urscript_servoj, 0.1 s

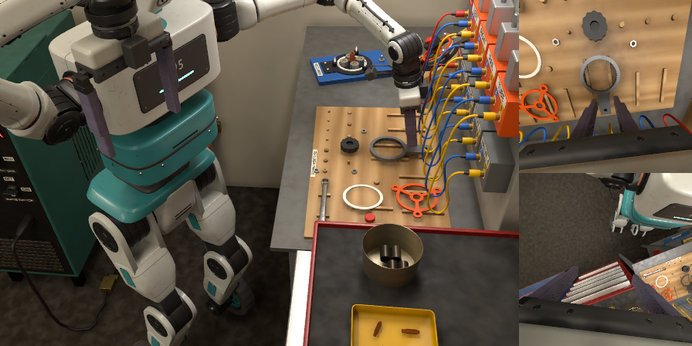R joints 159 42 -116 94 -39 111 -130, 330 -231 450, 0 0 -100, 0 100 0, 128. L joints 94 70 -103 93 83 -76 58, 491 447 63, 13 9 -99, -54 84 0, 39. Torso joints 389. Base. Camera 944 -629 954, -51 55 -66, 77 63 -7
servoj([2.7807, 0.7257, -2.0227, 1.6433, -0.6807, 1.9322, -2.2654]) # right
rq_move(0) # right
servoj([1.6369, 1.2140, -1.7969, 1.6312, 1.4430, -1.3200, 1.0104]) # left
rq_move(178) # left
set_torso([0.389])
set_base([0.000, 0.000, 0.0000])

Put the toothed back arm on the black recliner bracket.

servoj([2.7810, 0.7267, -2.0226, 1.6441, -0.6807, 1.9320, -2.2651]) # right
servoj([1.6125, 1.2033, -1.8025, 1.6322, 1.4214, -1.2850, 1.0135]) # left
set_base([0.000, 0.000, 0.0001])
